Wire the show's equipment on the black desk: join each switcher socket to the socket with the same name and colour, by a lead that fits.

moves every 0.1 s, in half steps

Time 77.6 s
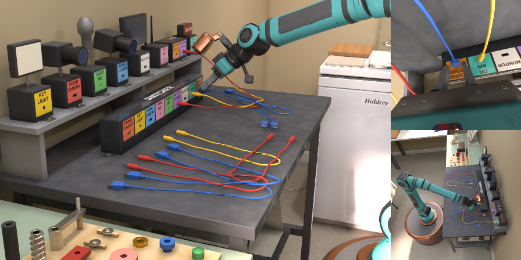C519 R507597660435571527463500407030

R563418519500520500500
R573422550500526500500
R576440583501534498500
R575460609501538498500
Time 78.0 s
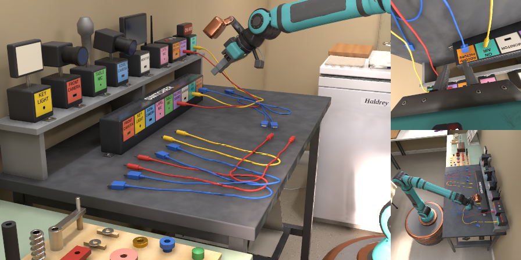C519 R518585666439571534451500413033

R574478623501540498500
R573486631500540500500
R571498631500538500500
R568512623501538498500
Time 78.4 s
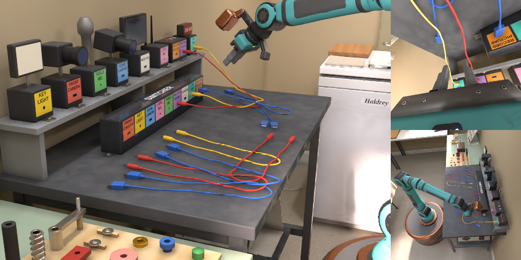C519 R529582685448572546434500425033

R558538604501532498500
R542566577501524498500
R528578546
R513574522501508498500
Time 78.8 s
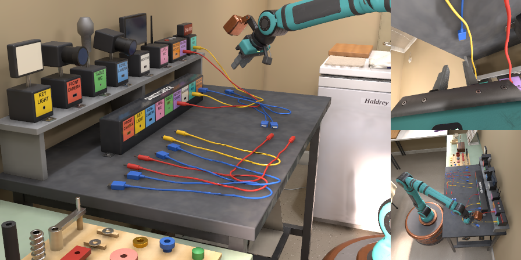C519 R537591700455572553424500436033

R506552507
hold
hold
hold
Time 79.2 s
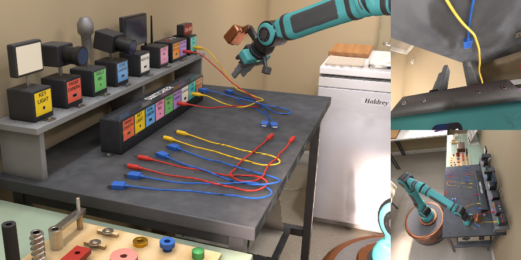C519 R537597701457572554422500437033

hold
R501502498
R497514497502502501500
R492530493501506503500
R484542486499508502500
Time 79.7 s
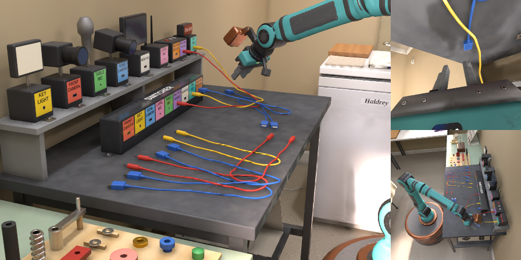C519 R537600701457572555422501438033

R475544480499508502500
R465536472500506500500
R459526466
R467524473
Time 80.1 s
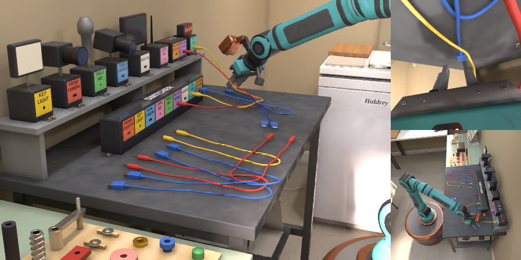C519 R532606697459572556419500441033

R479526482
R492522493
hold
R501502496
